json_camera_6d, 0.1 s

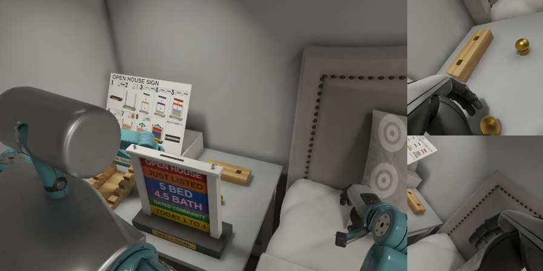R 343 186 729, 10 56 82, 11 -83 55, 49, tips 15 15 124, 24 78 125, 7 78 126. L -119 183 1254, 0 91 42, -80 25 -54, 42, tips 15 -18 124, 24 -75 125, 6 -75 125. Base. Camera 1613, -6 -83 -55
{"right": {"position": [0.343, 0.186, 0.729], "rotation": [-0.989, -0.031, 0.144, 0.106, -0.826, 0.554], "gripper": 0.049, "thumb": [0.015, 0.015, 0.124], "index": [0.024, 0.078, 0.125], "middle": [0.007, 0.078, 0.126]}, "left": {"position": [-0.119, 0.183, 1.254], "rotation": [0.595, 0.335, -0.730, -0.803, 0.253, -0.539], "gripper": 0.042, "thumb": [0.015, -0.018, 0.124], "index": [0.024, -0.075, 0.125], "middle": [0.006, -0.075, 0.125]}, "base": [0.000, 0.000, 0.000]}

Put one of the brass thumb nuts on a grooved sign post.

{"right": {"position": [0.343, 0.185, 0.729], "rotation": [-0.989, -0.031, 0.143, 0.106, -0.826, 0.554], "gripper": 0.049, "thumb": [0.015, 0.015, 0.124], "index": [0.023, 0.079, 0.125], "middle": [0.007, 0.079, 0.126]}, "left": {"position": [-0.119, 0.204, 1.262], "rotation": [0.595, 0.333, -0.732, -0.804, 0.255, -0.537], "gripper": 0.042, "thumb": [0.015, -0.018, 0.124], "index": [0.024, -0.075, 0.125], "middle": [0.006, -0.074, 0.125]}, "base": [0.000, 0.000, 0.000]}
